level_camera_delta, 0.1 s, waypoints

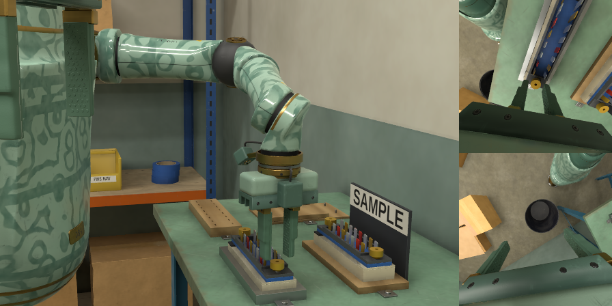R -130 47 418, 0 100 0, 14 0 99, 110. L 75 308 854, 0 100 -1, 91 1 40, 29. Base. Camera 384, 0 18 98, 100 -1 0

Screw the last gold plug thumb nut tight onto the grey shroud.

R500500500 L500511500500469500500 B500500500
